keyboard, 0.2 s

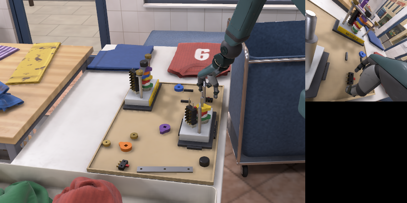R 183 755 1297, 12 99 -3, -68 10 72, 31, tips 15 16 125, 15 80 126, 6 43 74. Base. Camera 805, -3 52 86, 100 5 0

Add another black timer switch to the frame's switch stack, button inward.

> a3 r1 w4 i4 q3 j1 x1
